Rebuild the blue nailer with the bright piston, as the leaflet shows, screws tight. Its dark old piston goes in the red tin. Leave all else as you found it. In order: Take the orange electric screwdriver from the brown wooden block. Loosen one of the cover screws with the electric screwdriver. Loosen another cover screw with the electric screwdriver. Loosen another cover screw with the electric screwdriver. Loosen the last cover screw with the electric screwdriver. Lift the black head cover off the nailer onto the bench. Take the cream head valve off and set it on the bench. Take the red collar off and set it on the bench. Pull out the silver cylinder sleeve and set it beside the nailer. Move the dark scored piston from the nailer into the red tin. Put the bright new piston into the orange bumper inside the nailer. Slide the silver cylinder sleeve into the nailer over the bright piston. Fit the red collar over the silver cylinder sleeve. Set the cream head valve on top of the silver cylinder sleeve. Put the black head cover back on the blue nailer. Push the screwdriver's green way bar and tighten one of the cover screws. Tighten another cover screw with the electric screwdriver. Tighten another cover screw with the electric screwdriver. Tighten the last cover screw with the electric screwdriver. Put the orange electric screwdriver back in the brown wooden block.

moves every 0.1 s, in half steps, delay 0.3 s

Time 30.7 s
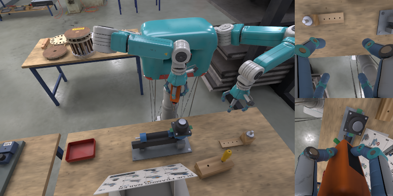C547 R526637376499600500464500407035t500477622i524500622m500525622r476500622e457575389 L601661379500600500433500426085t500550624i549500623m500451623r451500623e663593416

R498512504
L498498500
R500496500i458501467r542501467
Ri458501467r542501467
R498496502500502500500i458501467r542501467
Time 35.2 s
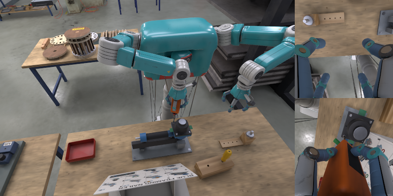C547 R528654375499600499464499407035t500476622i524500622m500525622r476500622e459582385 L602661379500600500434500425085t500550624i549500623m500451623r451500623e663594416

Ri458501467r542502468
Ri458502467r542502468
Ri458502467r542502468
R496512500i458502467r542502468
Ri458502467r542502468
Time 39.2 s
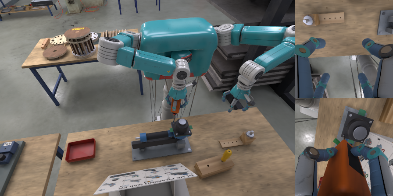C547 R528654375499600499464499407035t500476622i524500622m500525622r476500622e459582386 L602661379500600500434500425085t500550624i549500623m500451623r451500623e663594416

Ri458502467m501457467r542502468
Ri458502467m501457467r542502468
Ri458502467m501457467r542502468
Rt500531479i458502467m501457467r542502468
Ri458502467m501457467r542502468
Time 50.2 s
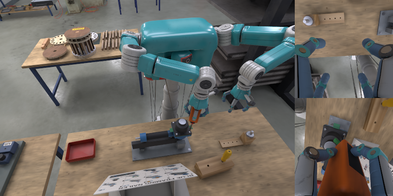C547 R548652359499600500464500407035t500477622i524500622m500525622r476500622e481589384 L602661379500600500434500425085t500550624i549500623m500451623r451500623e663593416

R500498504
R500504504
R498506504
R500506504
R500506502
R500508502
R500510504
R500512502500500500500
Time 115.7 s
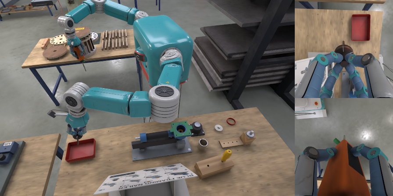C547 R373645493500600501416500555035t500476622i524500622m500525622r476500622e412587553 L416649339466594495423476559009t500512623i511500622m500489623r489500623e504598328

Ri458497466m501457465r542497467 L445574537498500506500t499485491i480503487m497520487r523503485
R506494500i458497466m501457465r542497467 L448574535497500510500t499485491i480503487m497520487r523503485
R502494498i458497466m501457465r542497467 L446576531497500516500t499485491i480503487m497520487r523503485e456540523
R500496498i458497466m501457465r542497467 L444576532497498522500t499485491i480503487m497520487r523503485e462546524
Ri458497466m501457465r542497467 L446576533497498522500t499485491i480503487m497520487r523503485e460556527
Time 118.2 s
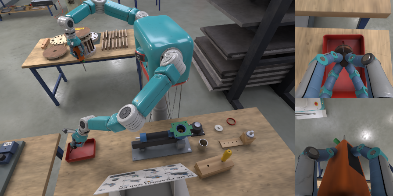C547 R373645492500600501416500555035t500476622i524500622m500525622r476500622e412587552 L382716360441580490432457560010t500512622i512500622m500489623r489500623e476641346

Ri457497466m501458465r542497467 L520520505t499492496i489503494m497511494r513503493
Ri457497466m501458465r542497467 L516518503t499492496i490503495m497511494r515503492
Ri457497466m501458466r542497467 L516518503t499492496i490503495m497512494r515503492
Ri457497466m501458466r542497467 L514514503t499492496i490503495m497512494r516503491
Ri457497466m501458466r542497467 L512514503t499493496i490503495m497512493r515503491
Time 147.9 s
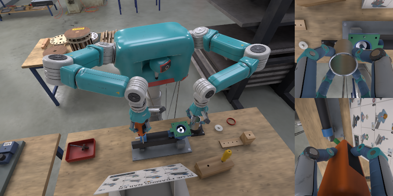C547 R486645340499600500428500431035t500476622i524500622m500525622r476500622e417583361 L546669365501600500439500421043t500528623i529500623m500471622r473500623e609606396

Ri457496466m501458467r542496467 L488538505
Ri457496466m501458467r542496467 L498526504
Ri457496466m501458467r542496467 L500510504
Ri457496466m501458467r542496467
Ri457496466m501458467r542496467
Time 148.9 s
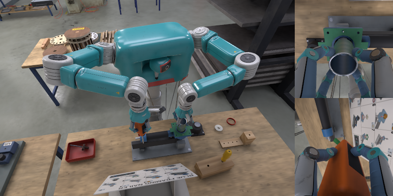C547 R486645340500600500428500431035t500476622i524500622m500525622r476500622e417583361 L536679368500600500439500421043t500528623i529500623m500471622r473500623e603612392

Ri457496466m501458467r542496467 L500506504m501519493
Ri457496466m501458467r542496467 L500508504m501519493
Ri457496466m501458467r542496467 L500508502m501519493
Ri457496466m501458467r542496467 L500508502m501519493
Ri457496466m501458467r542496467 L500508502m501519493
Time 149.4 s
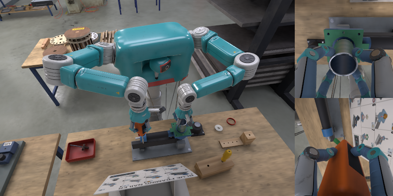C547 R486645340500600500428500431035t500476622i524500622m500525622r476500622e417583361 L536681367501600499439500421043t500528623i529500623m500471623r473500623e602612392

Ri457496466m501458467r542496467 L500506502m501519493
Ri457496466m501458467r542496467 L498506502m501519493
Ri457496466m501458467r542496467 L498508502m502519493
Ri457496466m501458468r542496467 L500508502m502519493
Ri457496466m501458468r542496467 L500508502m502519493
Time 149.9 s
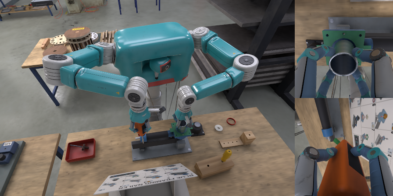C547 R486645340500600500428500431035t500476622i524500622m500525622r476500622e417583361 L536684367501600499439500421043t500528623i529500623m500471623r473500623e602614392

Ri457496466m501458467r542496467 L500508504m502519493
Ri457496466m501458467r542496467 L500508504m502519493
Ri457496466m501458467r542496467 L500506502i480501493m502519493
Ri457496466m501458468r542496467 L500506502i480501493m502519493
Ri457496466m501458468r542496467 L500508502i480501493m502519493
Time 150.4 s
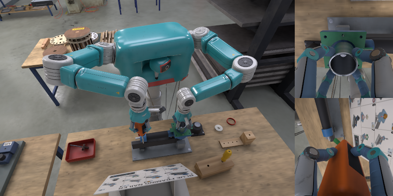C547 R486645340500600500428500431035t500476622i524500622m500525622r476500622e417583361 L536687367501600499439500421043t500528623i529500623m500471623r473500623e602616392

Ri457496466m501458467r542496467 L500508502i480501492m502519492r519501492
Ri457496466m501458467r542496467 L500508502i480501492m502519492r519501492
Ri457496466m501458467r542496467 L500508502i480501492m502519492r519501492
Ri457496466m501458468r542496467 L500506504i480501492m502519492r519501492
Ri457496466m501458468r542496467 L500506504i480501492m502519492r519501492
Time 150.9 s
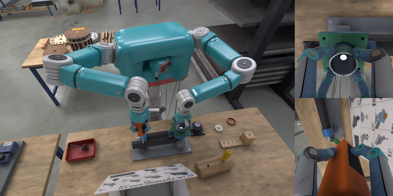C547 R486645340500600500428500431035t500476622i524500622m500525622r476500622e417583361 L536690367501600499439500421043t500528623i529500623m500471622r473500623e602618392

Ri457496466m501458467r542496467 L500506502m502519493r519501493
Ri457496466m501458467r542496467 L500502502m502519493r519501493
Ri457496466m501458467r542496467 Lm502519493r519501493
Ri457496466m501458468r542496467 L500496502i480501492m502519492r519501492
Ri457496466m501458468r542496467 Li480501492m502519492r519501492
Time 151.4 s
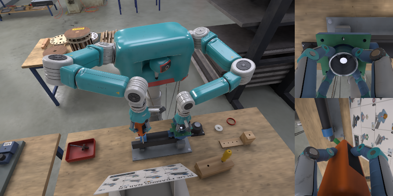C547 R486645340500600500428500431035t500476622i524500622m500525622r476500622e417583361 L536692367501600499439500421043t500528623i529500623m500471622r473500623e601619392

Ri457496466m501458467r542496467 Li480501492m502519492r519501492
Ri457496466m501458467r542496467 Li480501492m502519493r519501493
Ri457496466m501458467r542496467 Li480501492m502519493r519501493
Ri457496466m501458468r542496467 Li480501492m502519493r519501493
Ri457496466m501458468r542496467 L500498502t500493498i490501497m501510497r510501497
Ri457496466m501458467r542496467 Lt500501500i499500500m500501500r501500500
Ri457496466m501458467r542496467 Lt500501500i501500500m500499500r499500500
Ri457496466m501458468r542496467 Lt500502500i502500500m500498500r497500500
Ri457496466m501458468r542496467 Lt500503500i503500500m500497500r497500500
Ri457496466m501458467r542496467 Lt500508500i508500500m500492500r492500500
Ri457496466m501458467r542496467 Lt500512500i511500500m500488500r488500500
Ri457496466m501458468r542496467 Lm500491500
Ri457496466m501458468r542496467
Ri457496466m501458467r542496467
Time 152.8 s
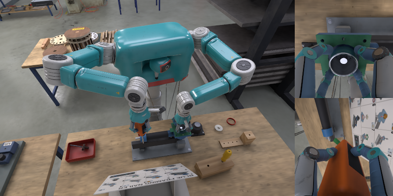C547 R486645340500600500428500431035t500476622i524500622m500525622r476500622e417583361 L536692367501600499439500421061t500537623i537500623m500463623r464500623e602619392

Ri457496466m501458467r542496467
Ri457496466m501458468r542496467
Ri457496466m501458468r542496467 L500480502
Ri457496466m501458468r542496467 L502452504
Ri457496466m501458467r542496467 L515430509
Ri457496466m501458467r542496467 L541424519
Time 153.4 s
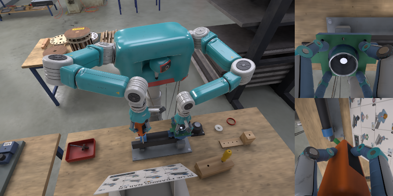C547 R486645340500600500428500431035t500476622i524500622m500525622r476500622e417583361 L536691367501600499439500421071t500542623i542500623m500458623r458500623e602618392

Ri457496466m501458468r542496467 L566444528
Ri457496466m501458468r542496467 L586482536502500500500
Ri457496466m501458467r542496467 L594516538
Ri457496466m501458467r542496467 L594536540
Ri457496466m501458468r542496467 L592544540
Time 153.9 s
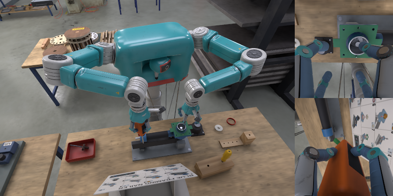C547 R486645340500600500428500431035t500476622i524500622m500525622r476500622e417583361 L550677373501600499439500421071t500542623i542500623m500458623r458500623e616609400

Ri457496466m501458468r542496467 L590548538
Ri457496466m501458468r542496467 L590548538
Ri457496466m501458467r542496467 L590548538502500500500e548506567
Ri457496466m501458467r542496467 L590548538
Ri457496466m501458468r542496467 L590548538
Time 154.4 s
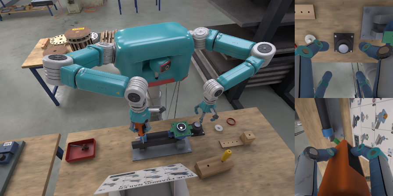C547 R486645340500600500428500431035t500476622i524500622m500525622r476500622e417583361 L575690382501600499439500421071t500542623i542500623m500458623r458500623e634613418

Ri457496466m501458468r542496467 L590548538
Ri457496466m501458468r542496467 L590548538500500500500
Ri457496466m501458467r542496467 L590548538
Ri457496466m501458467r542496467 L590548538
Ri457496466m501458468r542496467 L588548538
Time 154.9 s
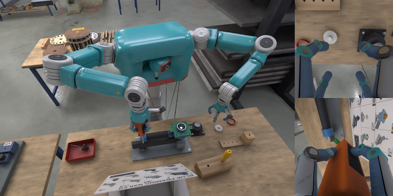C547 R486645340500600500428500431035t500476622i524500622m500525622r476500622e417583361 L600704392500600500439500421071t500542623i542500623m500458623r458500623e644615437

Ri457496466m501458468r542496467 L588550538e510500537
Ri457496466m501458468r542496467 L584556536
Ri457496466m501458468r542496467 L576562531
Ri457496466m501458468r542496467 L557564524
Ri457496466m501458467r542496467 L531560514
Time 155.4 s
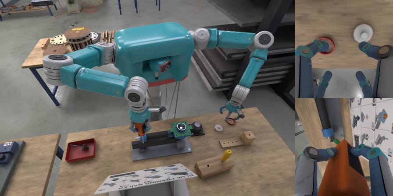C547 R486645340500600500428500431035t500476622i524500622m500525622r476500622e417584361 L624719402500600500439500421071t500542623i542500623m500458623r458500623e648616450

Ri457496466m501458468r542496467 L514544507
Ri457496466m501458468r542496467 L504518504
Ri457496466m501458468r542496467 L500502502
Ri457496466m501458468r542496467
Ri457496466m501458468r542496467
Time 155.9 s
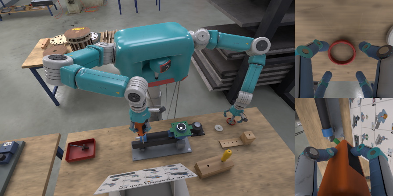C547 R486645340500600500428500431035t500476622i524500622m500525622r476500622e417584361 L633733405500600500439500420071t500542623i542500623m500458623r458500623e647623449

Ri457496466m501458468r542496467
Ri457496466m501458468r542496467
Ri457496466m501458468r542496467
Ri457496466m501458468r542496467
Ri457496466m501458468r542496467
Ri457496466m501458468r542496467
Ri457496466m501458468r542496467
Ri457496466m501458468r542496467 L500500500t500499500i499500500m500501500r501500500
Ri457496466m501458468r542496467 L502510500t500495499i493500499m500507499r507500499
Ri457496466m501458468r542496467 L504520500t500498500i498500500m500502500r502500500
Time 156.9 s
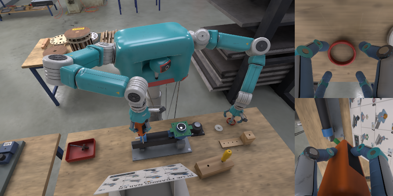C547 R486645340500600500428500431035t500476622i524500622m500525622r476500622e417584361 L632733405500600500439500420071t500542623i542500623m500458623r458500623e647623449

Ri457496466m501458468r542496467 L506522500t500494499i492500499m500508499r508500499
Ri457496466m501458468r542496467 L502520502t500501500i502500500m500498500r498500500
Ri457496466m501458468r542496467 L500510502
Ri457496466m501458468r542496467 Lm500496501r496500501
Ri457496466m501458468r542496467
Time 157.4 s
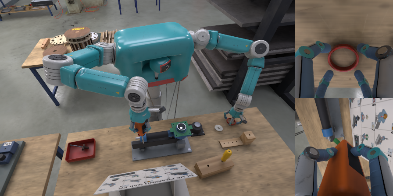C547 R486645340500600500428500431035t500476622i524500622m500525622r476500622e417584361 L633738404500600500439500420061t500538623i537500623m500464622r463500622e647627448

Ri457496466m501458468r542496467
Ri457496466m501458468r542496467 L500498502
Ri457496466m501458468r542496467
Ri457496466m501458468r542496467 L500500502
Ri457496466m501458468r542496467
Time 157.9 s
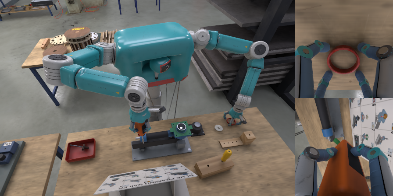C547 R486645340500600500428500431035t500476622i524500622m500525622r476500622e417584361 L633738404500600500439500420067t500540623i540500623m500459623r459500623e646627447

Ri457496466m501458468r542496467 L500500502
Ri457496466m501458468r542496467 L500502502
Ri457496466m501458468r542496467
Ri457496466m501458468r542496467
Ri457496466m501458468r542496467
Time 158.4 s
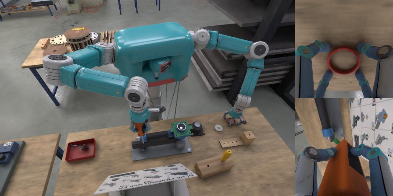C547 R486645340500600500428500431035t500476622i524500622m500525622r476500622e417584361 L633739404500600500440500420067t500540623i540500623m500459623r459500623e646628447

Ri457496466m501458468r542496467
Ri457496466m501458468r542496467
Ri457496466m501458468r542496467
Ri457496466m501458468r542496467
Ri457496466m501458468r542496467
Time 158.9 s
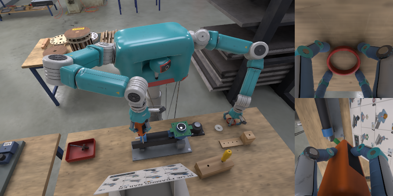C547 R486645340500600500428500431035t500476622i524500622m500525622r476500622e417584361 L633739405500600500439500420067t500540623i540500623m500459623r460500623e646628447

Ri457496466m501458468r542496467 L500496500
Ri457496466m501458468r542496467
Ri457496466m501458468r542496467 L500496502
Ri457496466m501458468r542496467
Ri457496466m501458468r542496467 L500496502
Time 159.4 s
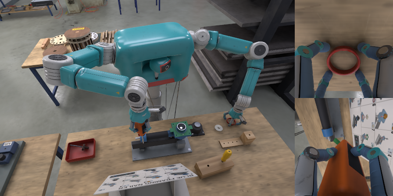C547 R486645340500600500428500431035t500476622i524500622m500525622r476500622e417584361 L633739404500600500439500420067t500540623i540500623m500459623r459500623e646628447

Ri457496466m501458468r542496467
Ri457496466m501458468r542496467 Li500500501m500501500r501500500
Ri457496466m501458468r542496467 Lt500496501i495500501m500505500r505500500
Ri457496466m501458468r542496467 Lt500496500i495500500
Ri457496466m501458468r542496467 Lt500495500i495500500m500505500r505500500
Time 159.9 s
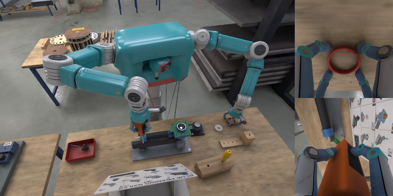C547 R486645340500600500428500431035t500476622i524500622m500525622r476500622e417584361 L633739404500600500439500420067t500540623i541500623m500460623r460500623e646627447

Ri457496466m501458468r542496467 Lt500495500i495500500m500505500r505500500
Ri457496466m501458468r542496467 Lt500495500i495500500m500505500r506500500
Ri457496466m501458468r542496467 Lt500501500i498500500m500501500r501500500
Ri457496466m501458468r542496467 Lt500496499i493500498m500507498r507500498
Ri457496466m501458468r542496467 Lt500491497i486500496m500514496r514500496
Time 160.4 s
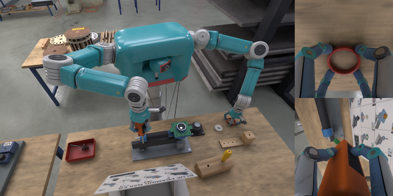C547 R486645340500600500428500431035t500476622i524500622m500525622r476500622e417584361 L633739404500600500439500420056t500534623i535500624m500465624r465500624e646627447

Ri457496466m501458468r542496467 Lt500487496i482500494m500518494r519500494
Ri457496466m501458468r542496467
Ri457496466m501458468r542496467
Ri457496466m501458468r542496467
Ri457496466m501458468r542496467
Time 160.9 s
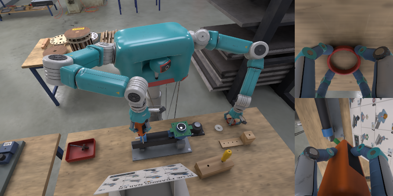C547 R486645340500600500428500431035t500476622i524500622m500525622r476500622e417584361 L634739404500600500440500420053t500533623i533500623m500467623r467500623e646627447

Ri457496466m501458468r542496467
Ri457496466m501458468r542496467
Ri457496466m501458468r542496467 L498486502
Ri457496466m501458468r542496467 L498466502
Ri457496466m501458468r542496467 L496446500
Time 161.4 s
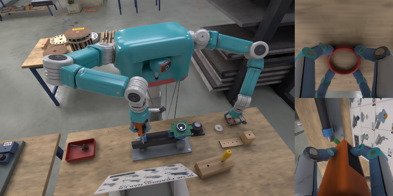C547 R486645340500600500428500431035t500476622i524500622m500525622r476500622e417584361 L633739404500600500440500420053t500533623i533500623m500467623r467500623e646627447

Ri457496466m501458468r542496467 L488432497
Ri457496466m501458468r542496467 L477422490
Ri457496466m501458468r542496467 L463414486
Ri457496466m501458468r542496467 L447418480
Ri457496466m501458468r542496467 L433426476
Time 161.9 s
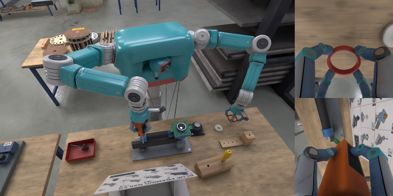C547 R486645340499600500428500431035t500476622i524500622m500525622r476500622e417584361 L631724403500600499439500420053t500533623i533500623m500467623r467500623e648618451

Ri457496466m501459468r542496467 L424436473
Ri457496466m501459468r542496467 L416446468e491490457
Ri457496466m501458468r542496467 L412452466
Ri457496466m501458468r542496467 L410456466
Ri457496466m501458468r542496467 L410460468
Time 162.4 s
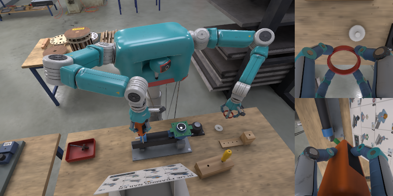C547 R486645340499600500428500431035t500476622i524500622m500525622r476500622e417584361 L612705396501600500439500421053t500533623i533500623m500467623r467500623e647612447

Ri457496466m501459468r542496467 L410460468
Ri457496466m501459468r542496467 L410460466
Ri457496466m501459468r542496467 L410460466e461500423
Ri457496466m501458468r542496467 L410460466e455494423
Ri457496466m501458468r542496467 L410460466500500502500e449496424
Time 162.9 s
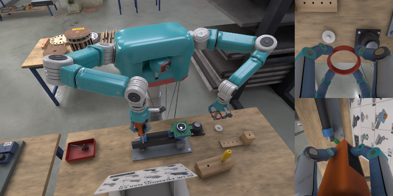C547 R486645340500600500428500431035t500476622i524500622m500525622r476500622e417584361 L588694387501600500439500421053t500533623i533500623m500467623r467500623e641614429

Ri457496466m501459468r542496467 L410460468
Ri457496466m501459468r542496467 L410460468
Ri457496466m501459468r542496467 L408460468
Ri457496466m501459468r542496467 L408460466
Ri457496466m501459468r542496467 L410466468
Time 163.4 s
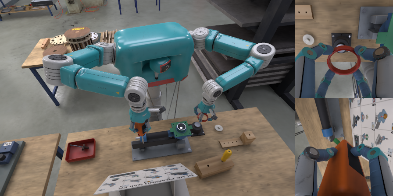C547 R486645340499600500428500431035t500476622i524500622m500525622r476500622e417584361 L563684378500600501439500421053t500533623i533500623m500467623r467500623e626612408

Ri457496466m501459468r542496467 L414476468
Ri457496466m501459468r542496467 L429498475498500500500
Ri457496466m501459468r542496467 L451526485
Ri457496466m501459468r542496467 L472538492
Ri457496466m501459468r542496467 L490536497
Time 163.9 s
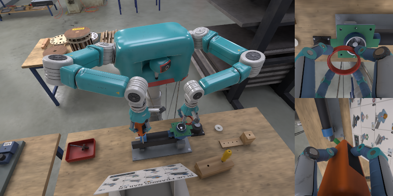C547 R486645340500600500428500431035t500476622i524500622m500525622r476500622e417584361 L539678369500600500439501421053t500533623i533500623m500467623r467500623e607612394

Ri457496466m501459468r542496467 L500522502
Ri457496466m501459468r542496467
Ri457496466m501459468r542496467
Ri457496466m501459468r542496467
Ri457496466m501459468r542496467 L500498502
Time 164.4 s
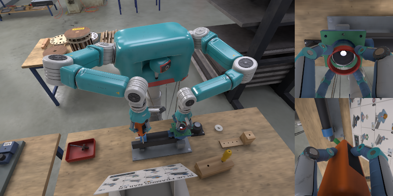C547 R486645340500600500428500431035t500476622i524500622m500525622r476500622e417584361 L536685367500600500439500421053t500533623i533500623m500467623r467500623e603617392

Ri457496466m501459468r542496467
Ri457496466m501459468r542496467 L502500500
Ri457496466m501459468r542496467 L502502500
Ri457496466m501459468r542496467 L502504502
Ri457496466m501459468r542496467 L500506504
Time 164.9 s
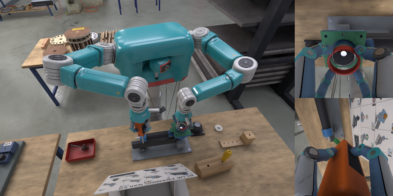C547 R486645340500600500428500431035t500476622i524500622m500525622r476500622e417584361 L536686367500600500439500421053t500533623i533500623m500467623r467500623e603617392

Ri457496466m501459468r542496467 L498506504
Ri457496466m501459468r542496467 L500506502
Ri457496466m501459468r542496467 L500508502
Ri457496466m501459468r542496467 L500508502
Ri457496466m501459468r542496467 L500506502
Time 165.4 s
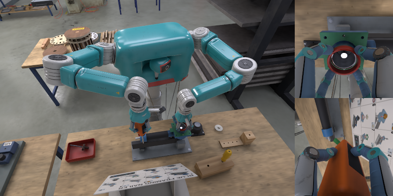C547 R486645340500600500428500431035t500476622i524500622m500525622r476500622e417584361 L536688367500600500439500421053t500533623i533500623m500467623r467500623e603618392

Ri457496466m501459468r542496467 L500506502e494500498
Ri457496466m501459468r542496467 L500508502
Ri457496466m501459468r542496467 L500508502
Ri457496466m501459468r542496467 L500508502
Ri457496466m501459468r542496467 L500508502
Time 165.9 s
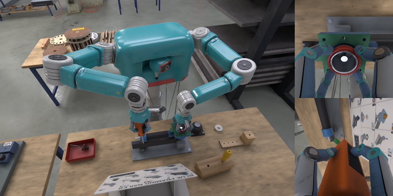C547 R486645340500600500428500431035t500476622i524500622m500525622r476500622e417583361 L536691367500600500439500421053t500533623i533500623m500467623r467500623e602619392

Ri457496466m501459468r542496467 L500508502
Ri457496466m501459468r542496467 L500504502i484501495m500516495r518501494
Ri457496466m501459468r542496467
Ri457496466m501459468r542496467 L500498502i483501495r517501494
Ri457496466m501459468r542496467 Li483501495r517501494
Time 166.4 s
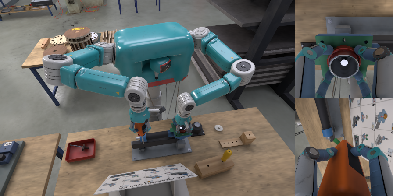C547 R486645340500600500428500431035t500476622i524500622m500525622r476500622e417583361 L536693367500600500439500421053t500533623i533500623m500467623r467500623e602621392

Ri457496466m501459468r542496467 Li483501495r517501494
Ri457496466m501459468r542496467 Li483501495r517501495
Ri457496466m501459468r542496467 Li484501495r517501495
Ri457496466m501459468r542496467 Li483501495r517501495
Ri457496466m501459468r542496467 Lt500494499i491501498m500508498r509501498
Ri457496466m501459468r542496467 Lt500501500i499500500m500501500r501500500
Ri457496466m501459468r542496467 Lt500501500i501500500m500499500r499500500
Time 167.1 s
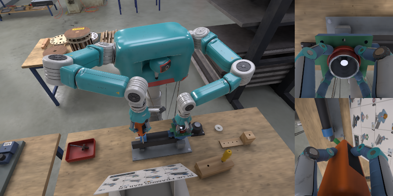C547 R486645340500600500428500431035t500476622i524500622m500525622r476500622e417583361 L536693367500600500439500421053t500533623i533500623m500467623r467500623e602621392

Ri457496466m501459468r542496467 Lt500502500i502500500m500498500r497500500
Ri457496466m501459468r542496467 Lt500503500i503500500m500496500r496500500
Ri457496466m501459468r542496467 Lt500503500i503500500
Ri457496466m501459468r542496467 Lr496500500
Ri457496466m501459468r542496467
Ri457496466m501459468r542496467 Lr499500500
Ri457496466m501459468r542496467 Li501500500
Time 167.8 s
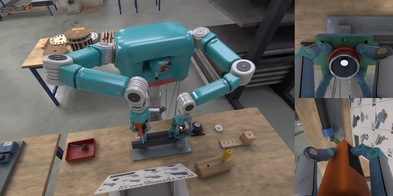C547 R486645340500600500428500431035t500476622i524500622m500525622r476500622e417583361 L536693367500600500439500421063t500538623i538500623m500462623r462500623e602621392

Ri457496466m501459468r542496467 L500480502
Ri457496466m501459468r542496467 L500450502i502500500
Ri457496466m501459468r542496467 L517436509t500501500m500499500r499500500
Ri457496466m501459468r542496467 L551442521
Ri457496466m501459468r542496467 L578466531t500501500
Ri457496466m501459468r542496467 L594496534m500499500
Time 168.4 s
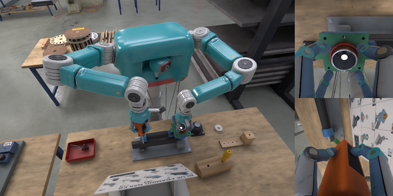C547 R485645340500600500428500431035t500476622i524500622m500525622r476500622e417583361 L538685368500600500439500421063t500538623i539500623m500462623r461500623e604616393

Ri457496466m501459468r542496467 L600516537
Ri457496466m501459468r542496467 L600524537
Ri457496466m501459468r542496467 L600528539
Ri457496466m501459468r542496467 L600528539
Ri457496466m501459468r542496467 L600528539
